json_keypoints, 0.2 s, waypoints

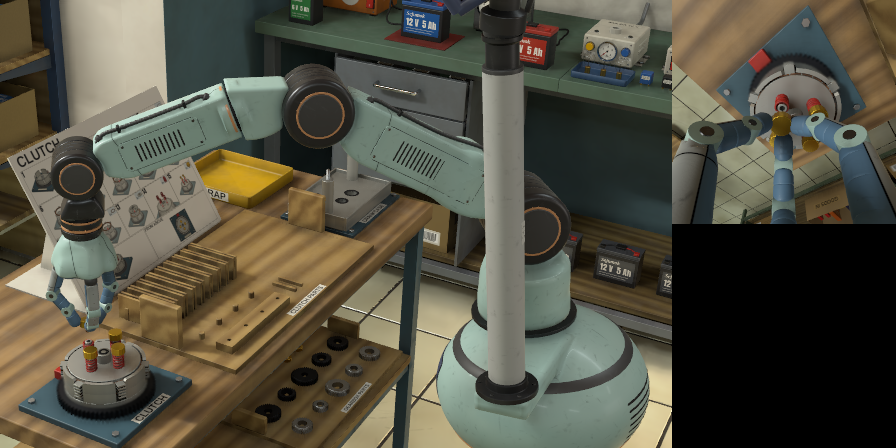R 512 401 137, 0 1 -100, -93 -37 -1, 14, tips 0 -20 146, 12 8 145, -9 4 145. Base. Camera -476 1502 1049, 41 -79 -46, -88 -47 3
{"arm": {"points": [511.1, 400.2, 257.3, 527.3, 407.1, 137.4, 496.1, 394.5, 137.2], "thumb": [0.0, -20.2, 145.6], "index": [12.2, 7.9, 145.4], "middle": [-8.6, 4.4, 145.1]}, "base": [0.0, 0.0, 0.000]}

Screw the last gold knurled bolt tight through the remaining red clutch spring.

{"arm": {"points": [512.5, 400.9, 250.3, 522.6, 405.3, 130.3, 502.7, 397.2, 130.3], "thumb": [1.0, -5.8, 138.9], "index": [2.1, -7.1, 137.3], "middle": [-6.9, 3.3, 144.2]}, "base": [0.0, -0.3, -0.001]}
